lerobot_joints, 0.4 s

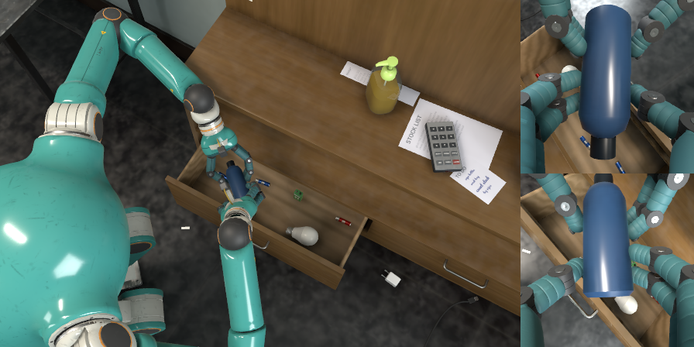R joints 87 35 -46 123 50 -76 70, 476 110 465, 15 65 -74, 94 14 31, 36, tips 0 -28 145, 12 26 146, -12 26 146. L joints 46 85 -13 135 -96 48 -121, 469 161 458, 20 -62 -76, -98 -14 -14, 37, tips 0 26 145, 12 -29 147, -12 -27 147. Torso joints 53. Camera 454 -391 1737, 6 40 -92, 98 -21 -3
{"right_j1.pos": 86.6, "right_j2.pos": 35.2, "right_j3.pos": -45.7, "right_j4.pos": 122.7, "right_j5.pos": 49.7, "right_j6.pos": -75.6, "right_j7.pos": 70.1, "right_grip.pos": 29, "right_thumb_x.pos": 0.0, "right_thumb_y.pos": -27.6, "right_thumb_z.pos": 145.0, "right_index_x.pos": 11.5, "right_index_y.pos": 25.9, "right_index_z.pos": 146.5, "right_middle_x.pos": -11.5, "right_middle_y.pos": 25.9, "right_middle_z.pos": 146.4, "left_j1.pos": 46.3, "left_j2.pos": 85.5, "left_j3.pos": -12.6, "left_j4.pos": 135.0, "left_j5.pos": -95.9, "left_j6.pos": 48.1, "left_j7.pos": -120.9, "left_grip.pos": 29, "left_thumb_x.pos": 0.0, "left_thumb_y.pos": 26.2, "left_thumb_z.pos": 145.3, "left_index_x.pos": 11.5, "left_index_y.pos": -29.2, "left_index_z.pos": 146.7, "left_middle_x.pos": -11.5, "left_middle_y.pos": -26.5, "left_middle_z.pos": 146.5, "t1.pos": 53.4}

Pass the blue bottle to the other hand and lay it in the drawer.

{"right_j1.pos": 86.6, "right_j2.pos": 35.2, "right_j3.pos": -45.6, "right_j4.pos": 122.7, "right_j5.pos": 49.5, "right_j6.pos": -75.5, "right_j7.pos": 70.2, "right_grip.pos": 34, "right_thumb_x.pos": 0.0, "right_thumb_y.pos": -32.2, "right_thumb_z.pos": 145.2, "right_index_x.pos": 11.5, "right_index_y.pos": 29.5, "right_index_z.pos": 146.7, "right_middle_x.pos": -11.5, "right_middle_y.pos": 29.6, "right_middle_z.pos": 146.7, "left_j1.pos": 46.2, "left_j2.pos": 85.5, "left_j3.pos": -12.6, "left_j4.pos": 135.0, "left_j5.pos": -95.9, "left_j6.pos": 48.0, "left_j7.pos": -120.8, "left_grip.pos": 17, "left_thumb_x.pos": 0.0, "left_thumb_y.pos": 7.0, "left_thumb_z.pos": 138.2, "left_index_x.pos": 11.5, "left_index_y.pos": -11.0, "left_index_z.pos": 141.6, "left_middle_x.pos": -11.5, "left_middle_y.pos": -11.0, "left_middle_z.pos": 141.8, "t1.pos": 53.5}
